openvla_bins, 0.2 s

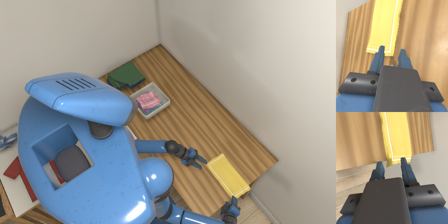R 329 469 1482, 25 -32 91, 57 -72 -41, 40. L 193 294 1598, 78 48 40, -61 71 35, 34. Base. Camera 2378, -5 -52 -85

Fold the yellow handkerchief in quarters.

130 129 127 127 122 140 163 125 122 129 129 122 129 120 128 128 128
